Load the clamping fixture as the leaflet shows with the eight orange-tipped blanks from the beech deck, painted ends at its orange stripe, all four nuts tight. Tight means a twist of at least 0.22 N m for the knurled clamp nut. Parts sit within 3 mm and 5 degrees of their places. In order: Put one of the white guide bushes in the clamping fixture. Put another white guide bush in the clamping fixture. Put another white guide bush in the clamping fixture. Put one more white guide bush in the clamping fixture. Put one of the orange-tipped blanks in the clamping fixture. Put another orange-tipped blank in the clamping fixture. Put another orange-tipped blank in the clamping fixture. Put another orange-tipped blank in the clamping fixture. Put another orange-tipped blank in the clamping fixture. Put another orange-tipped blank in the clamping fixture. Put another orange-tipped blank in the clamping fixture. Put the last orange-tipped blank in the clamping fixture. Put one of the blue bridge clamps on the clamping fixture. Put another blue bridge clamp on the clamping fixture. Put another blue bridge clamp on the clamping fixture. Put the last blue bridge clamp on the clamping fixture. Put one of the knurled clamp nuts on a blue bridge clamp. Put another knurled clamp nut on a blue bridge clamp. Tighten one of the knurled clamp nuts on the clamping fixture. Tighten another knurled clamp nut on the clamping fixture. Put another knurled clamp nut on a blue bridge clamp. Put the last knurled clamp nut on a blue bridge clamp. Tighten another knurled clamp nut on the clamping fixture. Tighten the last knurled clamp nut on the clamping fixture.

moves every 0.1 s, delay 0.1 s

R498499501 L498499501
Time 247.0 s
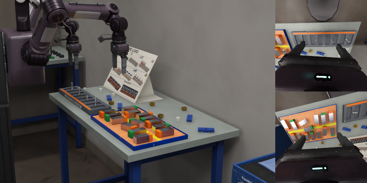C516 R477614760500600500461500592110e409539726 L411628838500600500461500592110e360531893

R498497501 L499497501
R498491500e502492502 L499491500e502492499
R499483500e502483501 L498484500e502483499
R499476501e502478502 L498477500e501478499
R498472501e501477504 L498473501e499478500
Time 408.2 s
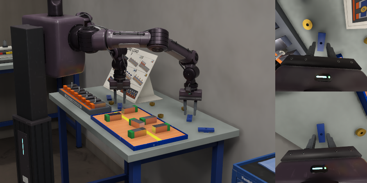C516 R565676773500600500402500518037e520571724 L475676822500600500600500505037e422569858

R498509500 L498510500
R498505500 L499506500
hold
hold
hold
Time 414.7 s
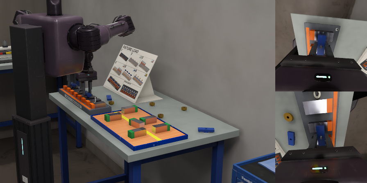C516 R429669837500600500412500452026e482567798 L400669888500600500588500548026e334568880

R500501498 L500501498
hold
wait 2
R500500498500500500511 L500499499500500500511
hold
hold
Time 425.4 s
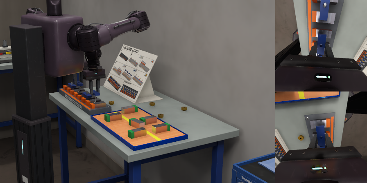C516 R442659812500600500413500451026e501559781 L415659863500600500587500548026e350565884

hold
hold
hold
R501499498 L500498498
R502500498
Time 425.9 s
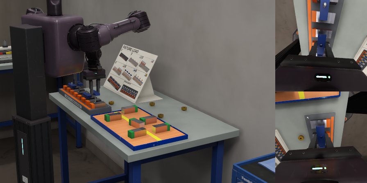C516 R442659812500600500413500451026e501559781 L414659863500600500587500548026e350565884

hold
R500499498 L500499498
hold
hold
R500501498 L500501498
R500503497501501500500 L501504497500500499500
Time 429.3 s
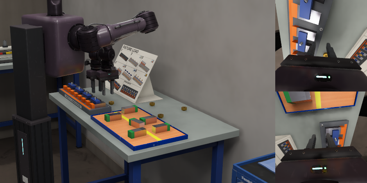C516 R463660811500600500412500452037e511558766 L445668846499600500575500566037e388570882

R557507499e510499472 L537512478500492499500
R557506500 L523508486500496499500
R557506499 L512504493
R557507500
R557507500 L499500500500500500500
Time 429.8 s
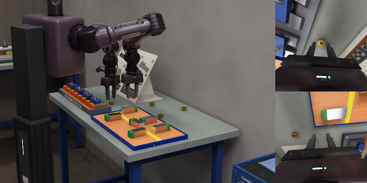C516 R499665811500600500412500452037e517559748 L463674836500600500566500575037e406576873

R557507500
R558507500e502510498
R557507499e501512504 L499499500
R557507499e501517506
R557507499e499517513
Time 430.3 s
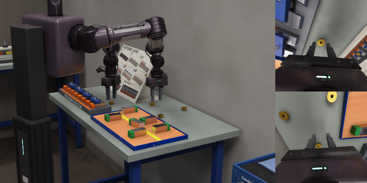C516 R531669811500600500412500452037e519564747 L463674836500600500566500575037e406576873

R555506499e496517521
R551505501500499499500e496520525
R543505500
R531503499
R519501500
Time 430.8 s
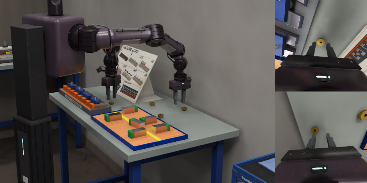C516 R560673811499600500413500451037e516573757 L463674836500600500566500575037e406576873

R507500500
hold
hold
hold
hold
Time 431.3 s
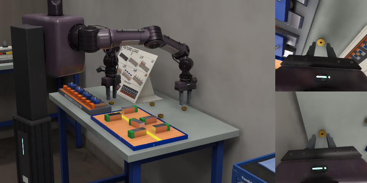C516 R563674811500600500413500451037e516574759 L463674836500600500566500575037e406576873

hold
R496498500 L498500501
hold
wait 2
R497504498500500500504 L498504499500500500504
R496509497 L498509499
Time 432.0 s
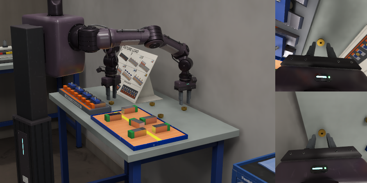C516 R563674811500600500413500451037e516574759 L463674837500600500566500575037e406576873

R496512497 L498512499
R497513498 L499512500
R498511499 L499510500
R498505500 L498506500
R497501499
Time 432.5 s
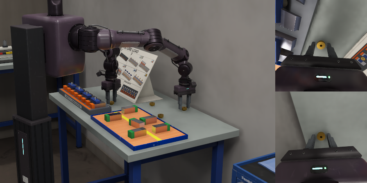C516 R562680810500600500413500451041e515578760 L463680836499600500566500575041e407580872

hold
R498499498
hold
hold
hold
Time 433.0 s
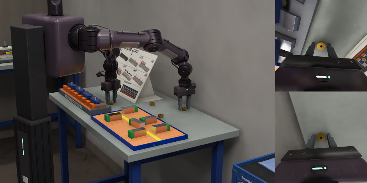C516 R562681810500600500413500451041e515578760 L463681836500600500566500575041e407580872

L499500500500500499478
hold
hold
hold
hold
hold
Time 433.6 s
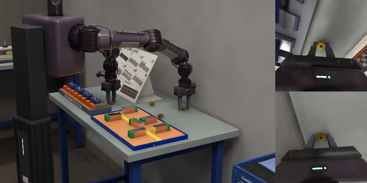C516 R562681810500600500413500451041e515578760 L463681836500600500566500575027e407580873

L497493501500499500500
L493484504500498500500
L484477512500492500500e485485511
L472475522500481500500
L462476530500470500500
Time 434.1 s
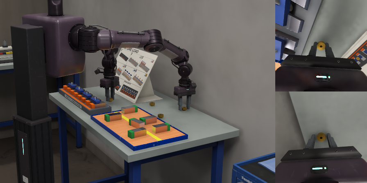C516 R562681810500600500413500451041e515578760 L460675839500600500561500579027e403576875

Re497504506 L456481536500462500500e451485520
L454486537499457500500e448485515
L455488536499453500500e445494511
R499499499 L454489536500451501500e443500507
L455488536500451501500e444498502
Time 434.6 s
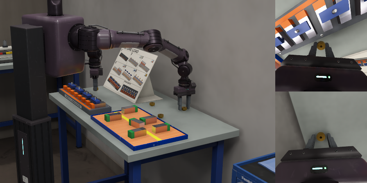C516 R562681810500600500413500451041e515578760 L434665860500600500483500598027e367570886

L455488536500452500500
L454488537500453500500
L454490536500458501500
L458491534500466501500
L466495528501476500500
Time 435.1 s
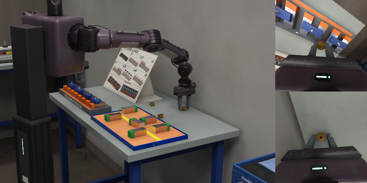C516 R562681810500600500413500451041e515578760 L410659880500600500414500551027e337570881

L476500519501486500500
L486502510500494500500
hold
L499499500
hold
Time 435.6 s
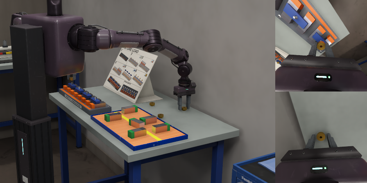C516 R562681811500600500413500451041e515578760 L401659888500600500406500534027e330571878

hold
hold
L500499498
L501499498
L501499498
hold
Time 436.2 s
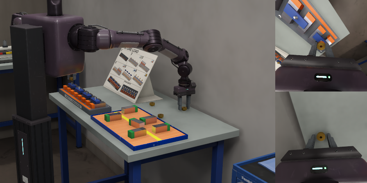C516 R562681811500600500413500451041e515578760 L401659888500600500406500534027e330571878

hold
R498499498500500500478
hold
R499499499
hold
hold
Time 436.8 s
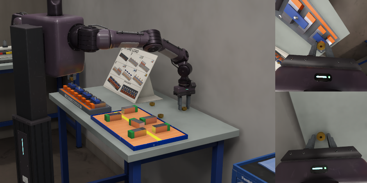C516 R562681811500600500413500451029e515578760 L401659887500600500406500534027e330571878

hold
hold
hold
R496494499 L499500498500499500500
R492485499500498500500 L499502498
R481478502500489500500 L499504498501499501500
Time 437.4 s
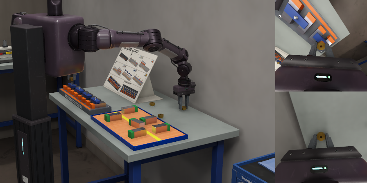C516 R561679811500600500413500451028e515578760 L401659887500600500406500533027e330571878

R463477505500474500500 L499506498501498501500
R451480508500462500500 L499506499500498500500
R446486509500455500500 L499506499
R447492510500451501500 L499505499500499500500
R451494509499450501500e498491504 L499507499500499500500
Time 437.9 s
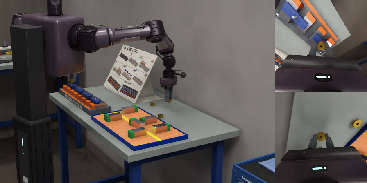C516 R538669815501600501459501409028e518566751 L401662887500600500405500531027e331572878

R454495509499450500500e498498506 L499508499e504499502
R456495510500450500500e496490509
R458496510500450500500e493484515
R460495508500450500500e492484516
R460495507500450500500e493492515
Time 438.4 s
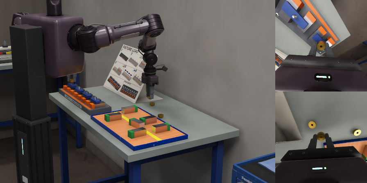C516 R512667820501600500559500420028e515558757 L401662887500600501405499530027e332571879

R461495508500450500500e495497512
R462496508500451501500e492494516
R462495508500451501500e489489519
R462495508500450500500
R462495508500450500500
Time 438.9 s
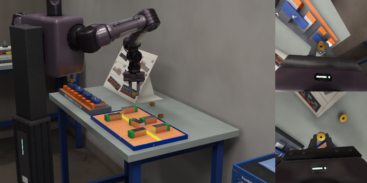C516 R493665824500600500600500493028e512555763 L401662887500600501405499530027e332571879

R462495507500450500500
R461496508500450500500
R460496508500450500500
R458495508500450500500e474486525
R457495508500450500500e471485525
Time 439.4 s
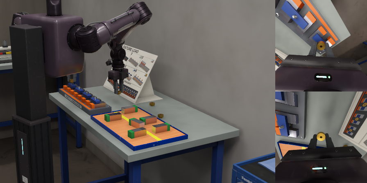C516 R469662829500600500555499583028e499546778 L401662887500600501405499530027e332571879

R456495509500450500500
R453494510500450500500
R449494510500450500500
R448495510500454500500
R450495510500461501500e468502520
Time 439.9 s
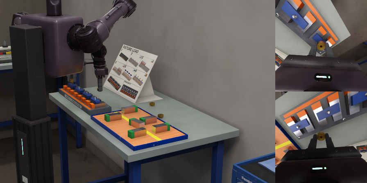C516 R442660834500600500465500594028e479540791 L401662887500600501405500530027e332571879

R459496508500471501500e476506515
R472498505500483500500e481505511
R484500503500493500500
R494500501500498500500
hold
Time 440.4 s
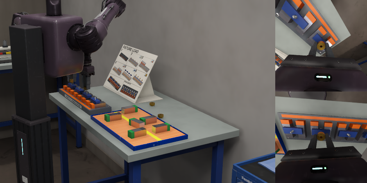C516 R428659837500600500439500579028e471542797 L401662887500600501405500530027e332571879

hold
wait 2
R502500500
R503500500
hold
hold
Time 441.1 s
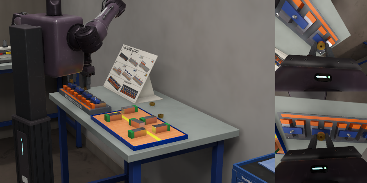C516 R429659837500600500439500579028e471542796 L401662887500600501405500530027e332571879

hold
L499507499
L499505499
L499502499
L499499499
L499495499
R500499498 L499491498
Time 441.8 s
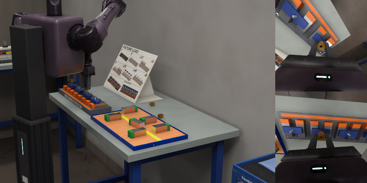C516 R429659838500600500439500579028e471542796 L401661888500600500405500530027e331571878

L500491497
L500493498
hold
hold
hold
